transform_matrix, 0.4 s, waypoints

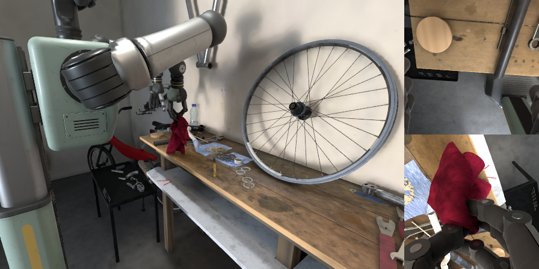R 470 135 210, 8 20 -98, -94 35 0, 1, tips 0 -7 143, 23 -4 142, 0 12 149, -23 -16 138. L 521 451 213, 0 0 -100, 0 -100 0, 126, tips 0 76 145, 23 -74 147, 0 -74 147, -23 -74 147. Camera -23 -734 404, 57 77 -27, 80 -59 1
right matrix: -0.345 -0.935 0.077 0.470 -0.915 0.354 0.195 0.135 -0.210 -0.003 -0.978 0.210; gripper: 0.001; thumb: 0.000 -0.007 0.143; index: 0.023 -0.004 0.142; middle: 0.000 0.012 0.149; ring: -0.023 -0.016 0.138
left matrix: 1.000 -0.002 0.001 0.521 -0.002 -1.000 0.000 0.451 0.001 0.000 -1.000 0.213; gripper: 0.126; thumb: 0.000 0.076 0.145; index: 0.023 -0.074 0.147; middle: 0.000 -0.074 0.147; ring: -0.023 -0.074 0.147

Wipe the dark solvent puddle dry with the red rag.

right matrix: -0.318 -0.946 0.053 0.408 -0.937 0.323 0.133 0.040 -0.143 -0.007 -0.990 0.208; gripper: 0.000; thumb: 0.000 0.020 0.126; index: 0.023 -0.012 0.138; middle: 0.000 -0.015 0.137
left matrix: 1.000 -0.001 0.001 0.521 -0.001 -1.000 0.003 0.450 0.001 -0.003 -1.000 0.214
